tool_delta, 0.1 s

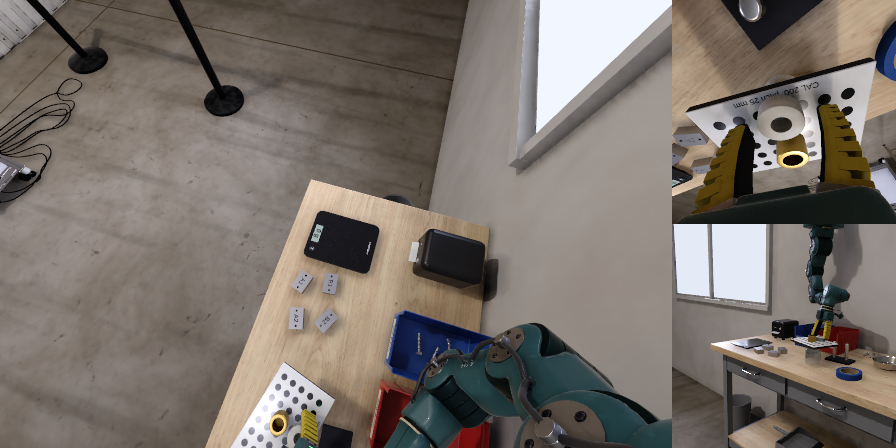R -88 691 -232, -22 97 14, -53 0 -85, 70. Base. Camera 821, 0 93 36, 100 0 0

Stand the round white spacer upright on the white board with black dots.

R499500478500500500499
